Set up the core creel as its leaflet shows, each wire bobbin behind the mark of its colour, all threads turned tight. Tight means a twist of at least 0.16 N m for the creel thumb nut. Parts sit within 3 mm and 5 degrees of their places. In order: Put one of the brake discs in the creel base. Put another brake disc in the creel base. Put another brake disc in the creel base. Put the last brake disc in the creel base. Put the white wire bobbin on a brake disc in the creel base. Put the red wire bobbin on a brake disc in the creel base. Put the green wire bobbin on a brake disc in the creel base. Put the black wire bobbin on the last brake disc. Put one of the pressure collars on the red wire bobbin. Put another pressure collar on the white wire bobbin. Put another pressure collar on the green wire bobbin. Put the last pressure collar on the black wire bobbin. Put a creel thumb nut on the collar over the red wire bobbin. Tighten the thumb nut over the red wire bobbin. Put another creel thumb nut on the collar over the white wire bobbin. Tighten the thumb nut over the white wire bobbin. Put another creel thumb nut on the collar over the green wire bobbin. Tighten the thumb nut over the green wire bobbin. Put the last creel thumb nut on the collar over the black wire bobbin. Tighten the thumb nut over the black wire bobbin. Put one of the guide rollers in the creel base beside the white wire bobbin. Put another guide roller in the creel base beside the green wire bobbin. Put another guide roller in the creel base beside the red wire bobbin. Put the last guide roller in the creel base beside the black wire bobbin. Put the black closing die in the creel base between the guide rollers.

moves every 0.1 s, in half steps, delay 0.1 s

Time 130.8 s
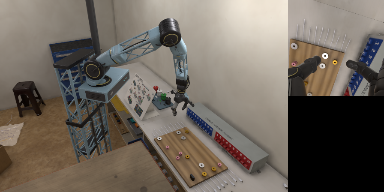C532 R572742570500600500579500562065t500449675i530625657m500537664r470624657e536574522

R516506383t500511487e479508415
R520506384t500511484
R524506382500500500500t500509493m500496499
R527508382t500507502i500497502m500487496r500495504
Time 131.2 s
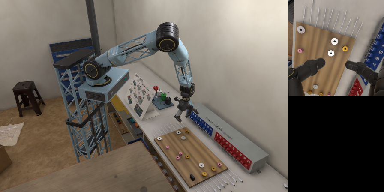C532 R576743545500600500579500562046t500463660i530625657m500533660r470624657e531576504

R528508384t500497502i500500499m500501500r500501500
R529510386t500499496i500501499m500504501e471528418
R531508386t500499495e470532420
R531510386e470536425
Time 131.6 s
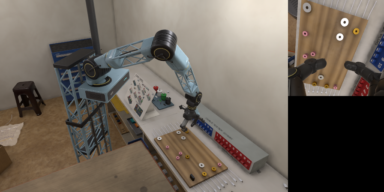C532 R582745521500600500579500562045t500464658i530625657m500532660r470625657e525582486

R533512385
R533516388
R534520386
R532530389
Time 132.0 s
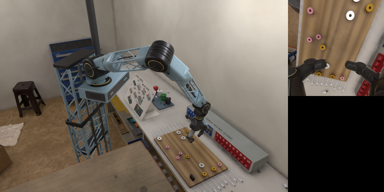C532 R589748497499600500579500562045t500464658i530625657m500533660r470625656e519591473

R529546398e484568451
R526562411
R519578434
R514584457
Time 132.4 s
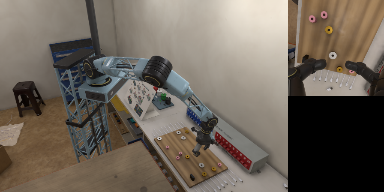C532 R594760478499600500579501562045t500464658i530625657m500533660r470625656e517607464

R509578478
R505564491
R501544499
R499526501
